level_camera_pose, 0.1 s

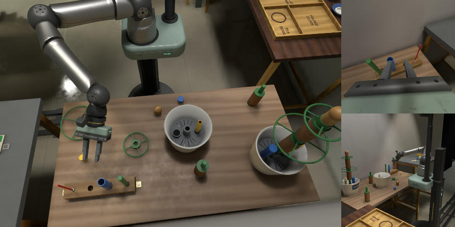R -277 746 199, -16 57 -81, -98 0 19, 33. Camera 980, 1 89 45, 100 -1 0
R431687300484557419402500519033

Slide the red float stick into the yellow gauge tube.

R420688294475556421405500530033
